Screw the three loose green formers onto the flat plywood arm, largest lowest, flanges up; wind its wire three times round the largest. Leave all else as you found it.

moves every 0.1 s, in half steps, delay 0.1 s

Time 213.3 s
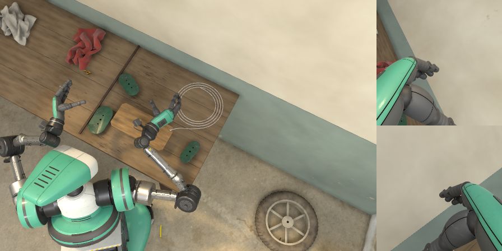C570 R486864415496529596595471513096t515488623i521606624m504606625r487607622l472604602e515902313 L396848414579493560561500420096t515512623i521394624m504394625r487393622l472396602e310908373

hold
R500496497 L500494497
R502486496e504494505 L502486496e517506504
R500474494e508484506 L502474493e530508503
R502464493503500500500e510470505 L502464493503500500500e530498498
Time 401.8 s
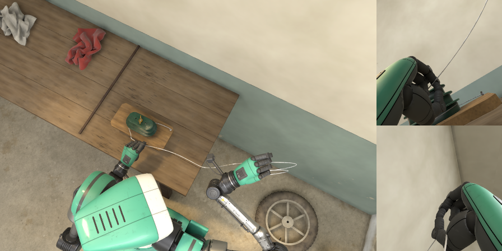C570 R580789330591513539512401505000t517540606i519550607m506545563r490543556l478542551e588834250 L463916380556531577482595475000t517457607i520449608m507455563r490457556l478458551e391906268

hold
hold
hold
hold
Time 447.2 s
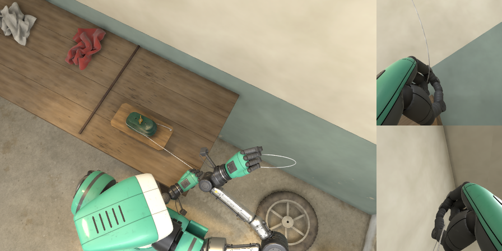C570 R573791336592504538503400502000t517540606i519550607m506545563r490543556l478542551e588832259 L535935345567558547453582466000t517457607i520449608m507455563r490457556l478458551e408920334

hold
B496504494
B491511485
B485519475
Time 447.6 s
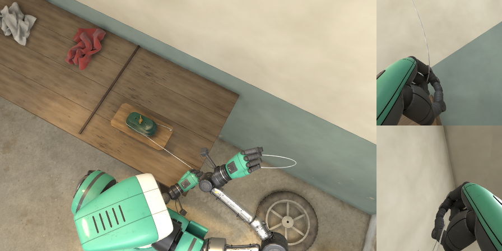C570 R573791334593504536504400502000t517540606i519550607m506545563r490543556l478542551e585832256 L535935344567558546452581466000t517457607i520449608m507455562r490457556l478458551e407920335

B481526466
B477532458
B474536453
B471539449
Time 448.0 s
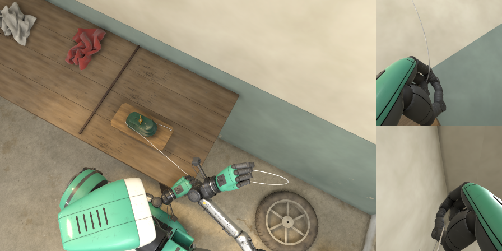C570 R562791318597504525504400501000t517540606i519550607m506545563r490543556l478542551e566832240 L526935332572558537449582472000t517457607i520449608m507455563r490457556l478458551e398920339

B470542445
B470543444
B470542445
L500502503 B471539448
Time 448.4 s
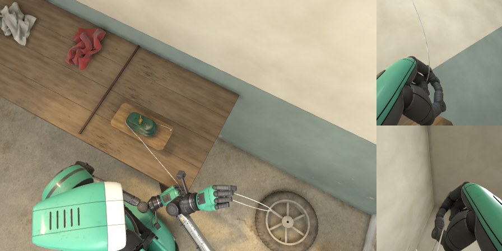C570 R546791299600503509503400500000t517540606i519550607m506545563r490543556l478542551e537832221 L512935319578558525445582481000t517457607i520449608m507455563r490457556l478458551e388920346

B474536452
B477532457
B480527464
B485520473
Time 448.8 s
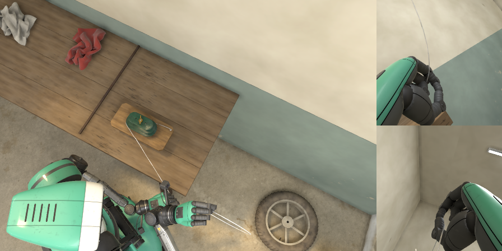C570 R531791286600503496504400500000t517540606i519550607m506545563r490543556l478542551e512832209 L500935310580558515443582488000t517457607i520449608m507455563r490457556l478458551e381920353

B490513483
hold
hold
hold
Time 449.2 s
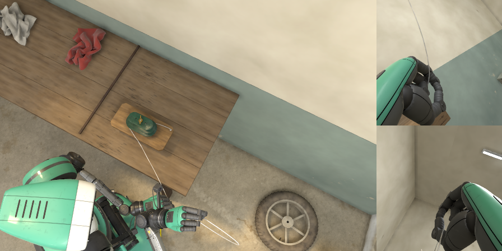C570 R527791283600504493504400500000t517540606i519550607m506545563r490543556l478542551e506832207 L497935308581558513443582490000t517457607i520449608m507455563r490457556l478458551e379920354

hold
hold
L497498500502500499500
hold
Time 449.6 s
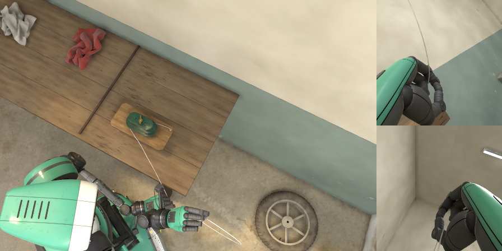C570 R528791283600504493504400500000t517540606i519550607m506545563r490543556l478542551e506832207 L498935308581558513443582490000t517457607i520449608m507455563r490457556l478458551e379920354

hold
hold
hold
hold
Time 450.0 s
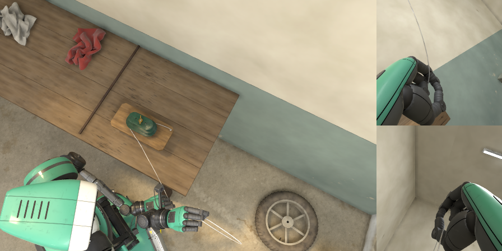C570 R528791283600504493504400500000t517540606i519550607m506545563r490543556l478542551e506832207 L498935308581558513443582491000t517457607i520449608m507455563r490457556l478458551e379920354

hold
hold
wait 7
L505500490
L508500482
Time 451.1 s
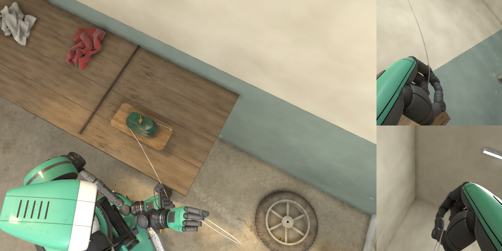C570 R528791283600504493504400500000t517540606i519550607m506545563r490543556l478542551e506832207 L498935307581558513443582491000t517457607i520449608m507455563r490457556l478458551e379920354

L508498485
hold
hold
L500500497
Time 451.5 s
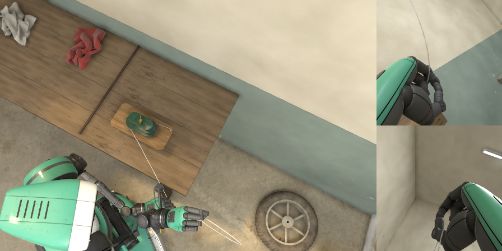C570 R528791283600504493504400500000t517540606i519550607m506545563r490543556l478542551e506832207 L499935306581558513443582490000t517457607i520449608m507455563r490457556l478458551e380921352

hold
hold
B501498502
B506492510
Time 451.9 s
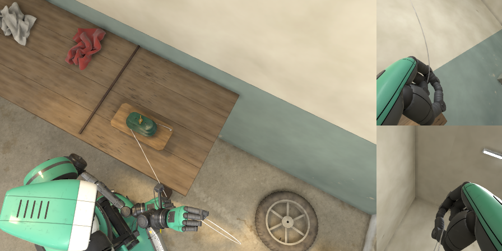C570 R528791283600504493504400500000t517540606i519550607m506545563r490543556l478542551e507832207 L499935306581557513443582490000t517457607i520449608m507455563r490457556l478458551e380921352

B515483524
B524473538
B531465550
B537459558
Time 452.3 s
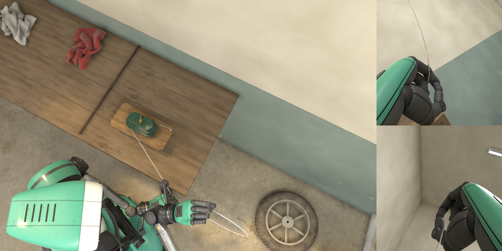C570 R539790293600504503504400500000t517540606i519550607m506545563r490543556l478542551e527832216 L509935313579557521445582485000t517457607i520449608m507455563r490457556l478458551e386921347

B541455564
B543453567
B542454567
B540457563
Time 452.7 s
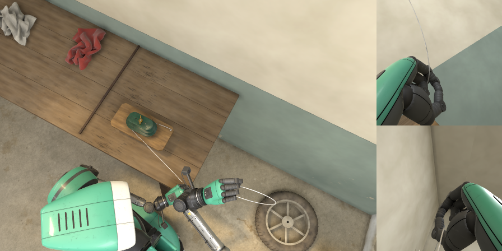C570 R561791315597504523504400501000t517540606i519550607m506545563r490543556l478542551e562832237 L526935328573558536449582474000t517457607i520449608m507455563r490457556l478458551e399921338

B535462556
B529468546
B521476534
B512486520
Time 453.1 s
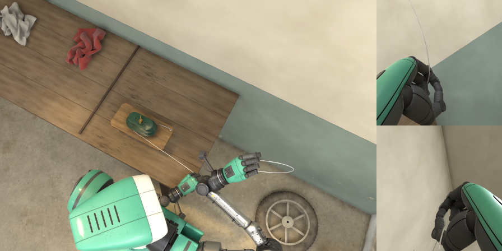C570 R573791335593504536504400502000t517540606i519550607m506545563r490543556l478542551e585832256 L537935342567558546452582467000t517457607i520449608m507455563r490457556l478458551e409921334

hold
hold
hold
hold
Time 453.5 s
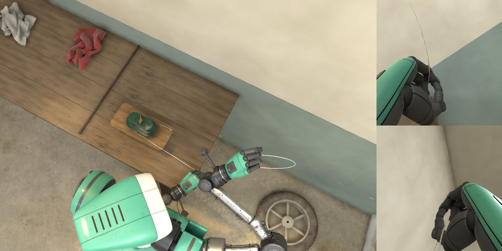C570 R572790336593503537503400501000t517540606i519550607m506545563r490543556l478542551e586832258 L536935343567557547453582467000t517457607i520449608m507455563r490457556l478458551e410921334

hold
hold
hold
hold
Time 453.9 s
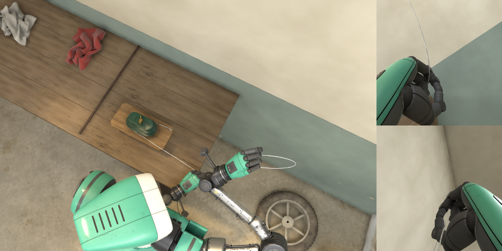C570 R573791336593504537504400502000t517540606i519550607m506545563r490543556l478542551e586832258 L537935343567558547453582467000t517457607i520449608m507455563r490457556l478458551e410921334

hold
hold
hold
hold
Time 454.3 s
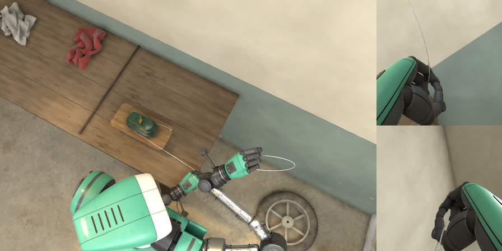C570 R573791336593504537503400501000t517540606i519550607m506545563r490543556l478542551e586832258 L537935343567558547453582467000t517457607i520449608m507455563r490457556l478458551e410921334

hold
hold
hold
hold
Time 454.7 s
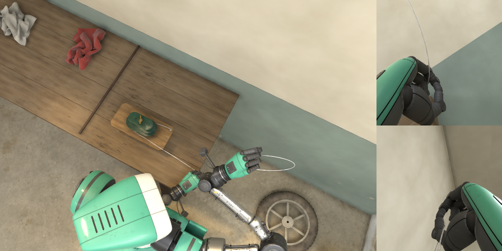C570 R573791336593504537503400501000t517540606i519550607m506545563r490543556l478542551e586832258 L537935343567558547453582467000t517457607i520449608m507455563r490457556l478458551e410921334

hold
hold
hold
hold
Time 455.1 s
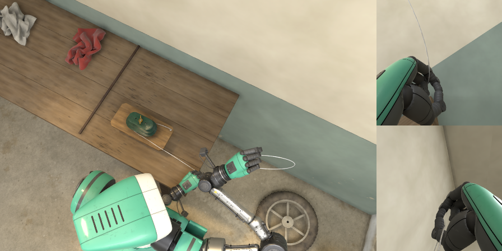C570 R573791336593504537503400501000t517540606i519550607m506545563r490543556l478542551e586832258 L537935343567558547453582467000t517457607i520449608m507455563r490457556l478458551e410921334

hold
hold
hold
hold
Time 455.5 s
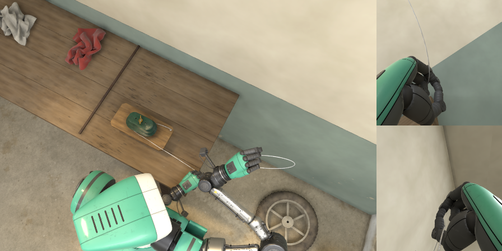C570 R573791336593504537503400501000t517540606i519550607m506545563r490543556l478542551e586832258 L537935343567558547453582467000t517457607i520449608m507455563r490457556l478458551e410921334

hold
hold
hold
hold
